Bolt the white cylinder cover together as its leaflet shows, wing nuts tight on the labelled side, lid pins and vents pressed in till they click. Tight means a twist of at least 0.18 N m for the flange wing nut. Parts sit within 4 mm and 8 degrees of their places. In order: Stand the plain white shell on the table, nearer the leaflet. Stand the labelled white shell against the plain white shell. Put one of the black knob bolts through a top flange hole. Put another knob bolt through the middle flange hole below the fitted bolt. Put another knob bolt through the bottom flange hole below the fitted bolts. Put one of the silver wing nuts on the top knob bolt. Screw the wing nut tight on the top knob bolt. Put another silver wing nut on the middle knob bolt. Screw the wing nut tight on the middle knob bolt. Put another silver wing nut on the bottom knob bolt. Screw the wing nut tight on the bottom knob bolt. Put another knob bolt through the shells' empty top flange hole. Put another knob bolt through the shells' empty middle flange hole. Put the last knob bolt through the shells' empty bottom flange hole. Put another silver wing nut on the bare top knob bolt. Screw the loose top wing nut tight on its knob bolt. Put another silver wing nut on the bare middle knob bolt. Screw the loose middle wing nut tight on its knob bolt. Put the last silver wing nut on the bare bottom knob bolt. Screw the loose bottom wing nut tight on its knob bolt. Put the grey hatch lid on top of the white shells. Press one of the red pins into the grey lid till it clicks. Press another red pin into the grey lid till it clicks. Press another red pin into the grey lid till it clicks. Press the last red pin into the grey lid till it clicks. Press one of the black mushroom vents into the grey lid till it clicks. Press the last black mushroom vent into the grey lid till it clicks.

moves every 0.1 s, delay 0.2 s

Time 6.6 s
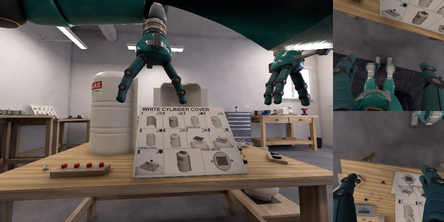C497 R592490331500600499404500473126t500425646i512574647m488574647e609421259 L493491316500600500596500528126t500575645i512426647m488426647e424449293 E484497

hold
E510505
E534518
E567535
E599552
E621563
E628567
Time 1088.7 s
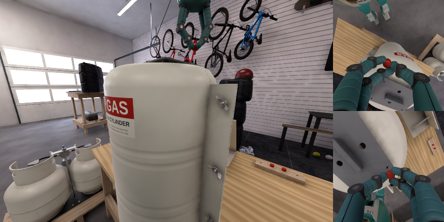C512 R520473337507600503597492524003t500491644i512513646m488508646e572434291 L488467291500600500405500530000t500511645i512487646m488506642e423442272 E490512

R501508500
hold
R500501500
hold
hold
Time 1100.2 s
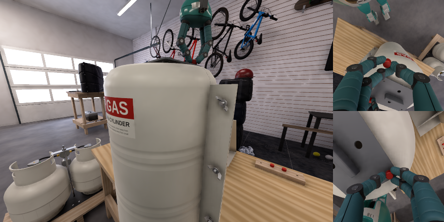C512 R520481337500600500597500525007t500487646i512512647m488511647e578440292 L488467291500600500405500530000t500511645i512487646m488506642e423442272 E490512

Ri500478489
hold
hold
hold
R501499500
hold
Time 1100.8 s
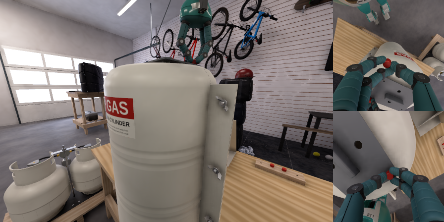C512 R520482337500600500597500525004t500489645i512510646m488510646e578440292 L488467291500600501405500530000t500511645i512487646m488506642e424442272 E490512

hold
R501500500
R501503500
R501505500e501498499
R501507500
R501509500
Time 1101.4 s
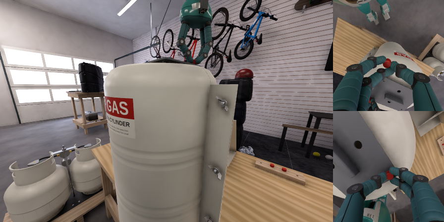C512 R520482337500600500597500525004t500489644i512510646m488510646e578440292 L488467291500600501405500530000t500511645i512487646m488506642e424442272 E490512

R501511501
hold
hold
R501510501
R501511501
hold
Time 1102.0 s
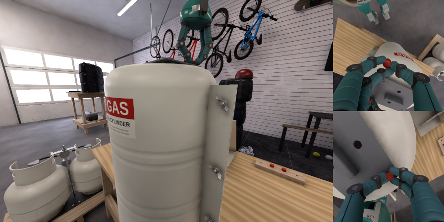C512 R520483337499600501597500525003t500489644i512510646m488510646e578439292 L488468291500600500405500530000t500511645i512487646m488506642e424442272 E490512

hold
R501509501
R501507501
R501504501
R501501501
R501499500
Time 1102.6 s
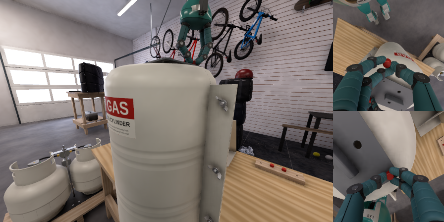C512 R520483337500600500597500525003t500489644i512510646m488510646e578439292 L488467291500600500405500530000t500511645i512487646m488506642e424442272 E490512

R501497500
hold
hold
Rt500522488i500483492m500481491
R501499500t500508497i500494498m500493498
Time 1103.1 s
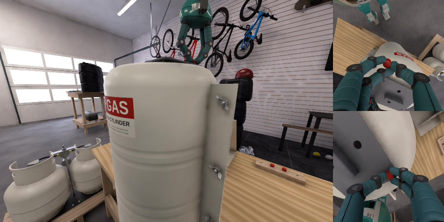C512 R520482337500600500597500525004t500489644i512510646m488510646e578439292 L488467291500600501405500530000t500511645i512487646m488506642e424442272 E490512

Rt500499500i500501500m500501500 Li500523489
Rt500498500i500502500m500502500
Rt500498499i500503499m500503499
Rt500497499i500504499m500504499
Rt500490500i500511500m500512500
Rt500490500m500510500
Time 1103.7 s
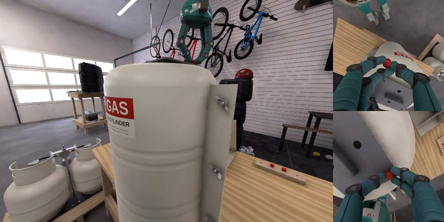C512 R521482337500600500597500525010t500485645i512512646m488513647e578439292 L488467291500600501405500530000t500511645i512487646m488506642e424442272 E490512

Rt500494501i500507501
Rm500502500
R499501500
hold
R499501500
hold
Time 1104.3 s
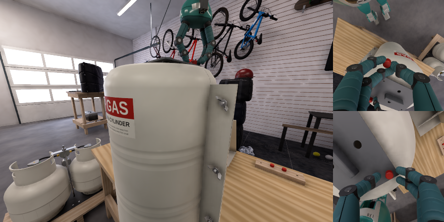C512 R520482337500600500597500525030t500476646i512523647m488523646e578439292 L488467291500600500405500530000t500511645i512487646m488506642e423442272 E490512

hold
R500497500t500496500i500504500m500504500 L501501504498501501500
R501493500t500487500i500513500m500512500 L503502508495501502500e509497501
R503487501500501499500t500486500i500514500m500514500 L506504514491500503500e515491500
R506483501500504499500 L509505521489499503500e523488500
R514484503500510499500 L511507529490496502500e529491502
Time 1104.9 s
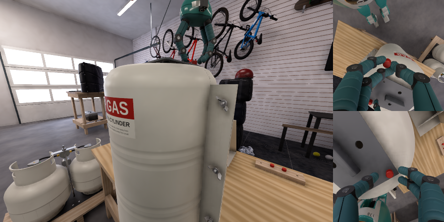C512 R521480337500600500597500525045t500468646i512530647m488530647e578439291 L489468293498600495405500531000t500511645i512487646m488506642e426442272 E490512

R523484505500516499500 L513508534493493501500t500481490i500524488m500506496e534492502
R531488506499521498500 L514510535498488500500e529493499
R538490507499526498500 L514509534505485498500t500478489i500526487m500508495e520491497
R541494508500530499500 L511510529510486496500t500476487i500529485m500510494e507491497
R542495508501531499500 L508510522511489496500t500475486i500530484m500511493
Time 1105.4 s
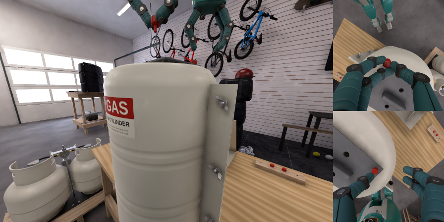C512 R532471339503600499600497497059t500461646i512537647m488537647e580435289 L495472309498598482401501517000t500511645i512487646m488506641e441437272 E490512

R541493508501530500500 L505508514510492497500
R540495508501530501500 L503511508507495498500t500478488i500528485m500508495
R535496507501526501500 L502507503t500483492i500524488m500504497
R529497505501521501500 L500504501t500489495i500520491m500499500
R520498503501515501500 Lt500491497i500518492m500499501
